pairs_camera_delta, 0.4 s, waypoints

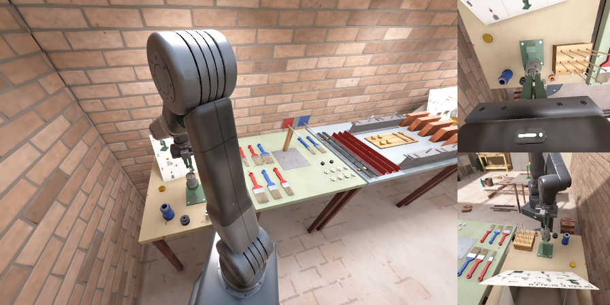R -187 59 717, 1 75 66, 97 -17 18, 5. Base. Camera 768, 0 -75 -66

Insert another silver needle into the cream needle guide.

position x=+0 y=+34 z=+30 rotation rx=+0.8 ry=-0.3 rz=+0.1 grip=+13 | base forward=+0 left=+0 turn_left=+0.0
